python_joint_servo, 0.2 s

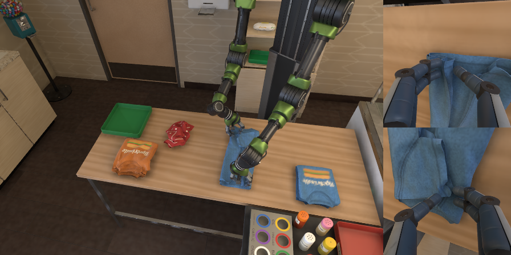R joints -22 5 70 48 -101 59, 362 17 37, -15 20 -97, 75 -62 -25, 20, tips 0 -19 145, 12 18 147, -12 18 146. L joints 7 23 50 27 -64 106, 582 262 28, -14 18 -97, 52 -83 -23, 20, tips 0 19 146, 12 -18 147, -12 -18 147. Torso joints 787. Base. Camera 1184 652 1190, -42 -54 -73, -75 66 -6
right.servo_j([-0.386, 0.095, 1.219, 0.845, -1.756, 1.027])
right.gripper.move(0.020)
right.move_thumb(0.000, -0.019, 0.145)
right.move_index(0.012, 0.018, 0.147)
right.move_middle(-0.012, 0.018, 0.146)
left.servo_j([0.117, 0.402, 0.872, 0.477, -1.121, 1.842])
left.gripper.move(0.020)
left.move_thumb(0.000, 0.019, 0.146)
left.move_index(0.012, -0.018, 0.147)
left.move_middle(-0.012, -0.018, 0.147)
torso.move(0.787)
base.move(0.000, 0.000, 0.000)

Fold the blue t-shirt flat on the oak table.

right.servo_j([-0.436, 0.070, 1.296, 0.727, -1.711, 1.098])
right.gripper.move(0.021)
right.move_thumb(0.000, -0.020, 0.146)
right.move_index(0.012, 0.020, 0.147)
left.servo_j([0.161, 0.361, 0.919, 0.649, -1.105, 1.723])
left.move_thumb(0.000, 0.020, 0.145)
